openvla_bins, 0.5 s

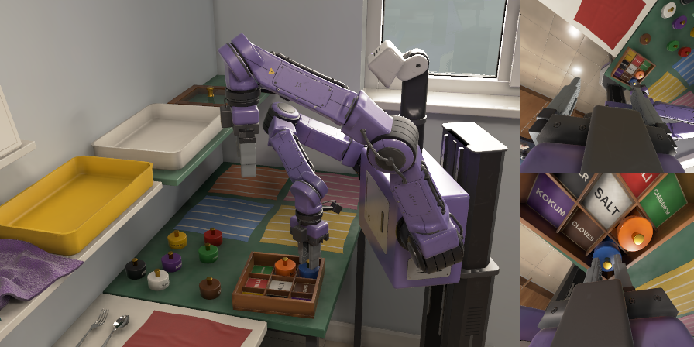R 129 231 1600, 3 91 41, -68 -28 68, 26. L -29 -26 1225, 3 91 41, -11 -41 91, 94. Base. Camera 1709, -3 -91 -41

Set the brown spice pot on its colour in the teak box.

89 107 110 120 128 138 77 128 128 128 128 128 128 255 128 128 128
